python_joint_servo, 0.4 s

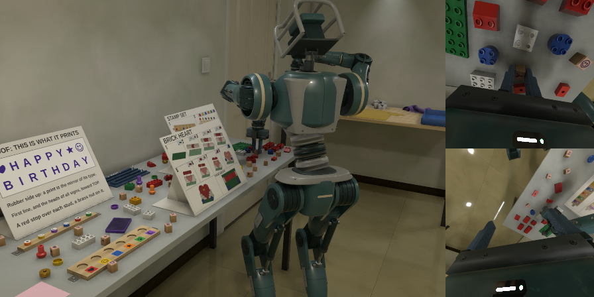R joints 115 41 -91 110 -67 98 -110, 391 -144 333, 0 0 -100, 0 100 0, 110. L joints 88 -2 -122 58 -74 63 8, 525 -9 22, 0 1 -100, -75 -66 -1, 21. Torso joints 372. Base. Camera -1467 841 633, 91 -30 -27, -31 -95 2
right.servo_j([2.015, 0.714, -1.592, 1.917, -1.162, 1.708, -1.914])
right.gripper.move(0.110)
left.servo_j([1.536, -0.036, -2.132, 1.004, -1.285, 1.092, 0.136])
left.gripper.move(0.021)
torso.move(0.372)
base.move(0.000, 0.000, 0.000)

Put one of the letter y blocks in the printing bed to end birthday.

left.servo_j([1.553, -0.029, -2.127, 1.021, -1.281, 1.100, 0.140])
left.gripper.move(0.011)
